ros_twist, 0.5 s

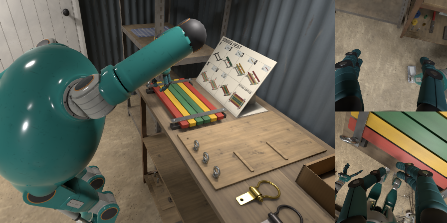R 453 25 928, 4 19 -98, 39 -91 -16, 22, tips 0 -20 145, 12 18 146, -12 19 146. L 163 372 583, 51 0 -86, 0 -100 0, 126, tips 0 75 145, 12 -74 147, -12 -74 147. Base. Camera -69 -817 1441, 47 69 -55, 84 -55 3

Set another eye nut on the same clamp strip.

right_twist: {linear: {x: -0.039, y: -0.283, z: 0.015}, angular: {x: -0.13, y: -0.20, z: 0.70}}
right_gripper: {position: 0.026}
right_thumb: {thumb_x: 0.000, thumb_y: -0.015, thumb_z: 0.005}
right_index: {index_x: 0.000, index_y: 0.014, index_z: 0.004}
right_middle: {middle_x: 0.000, middle_y: 0.012, middle_z: 0.003}
left_twist: {linear: {x: 0.000, y: 0.000, z: 0.000}, angular: {x: 0.00, y: 0.00, z: 0.00}}
left_gripper: {position: 0.126}
left_thumb: {thumb_x: 0.000, thumb_y: 0.000, thumb_z: 0.000}
left_index: {index_x: 0.000, index_y: 0.000, index_z: 0.000}
left_middle: {middle_x: 0.000, middle_y: 0.000, middle_z: 0.000}
cmd_vel: {linear: {x: 0.000, y: 0.000}, angular: {z: 0.000}}
